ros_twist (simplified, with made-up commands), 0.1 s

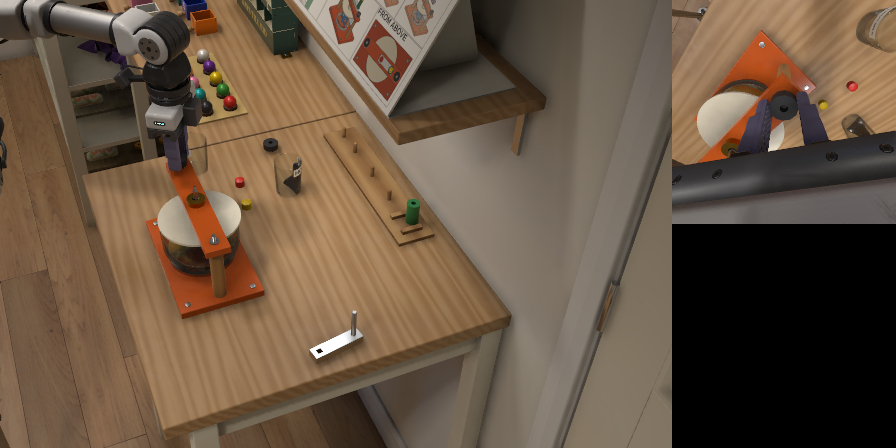R 565 103 151, 0 0 -100, 56 83 0, 29. Base. Camera 344 -1037 1028, 30 68 -67, 92 -40 2

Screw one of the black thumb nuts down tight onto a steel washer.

twist: {linear: {x: 0.000, y: 0.000, z: 0.000}, angular: {x: 0.00, y: 0.00, z: -2.00}}
gripper: {position: 0.018}
cmd_vel: {linear: {x: 0.000, y: 0.000}, angular: {z: 0.00}}
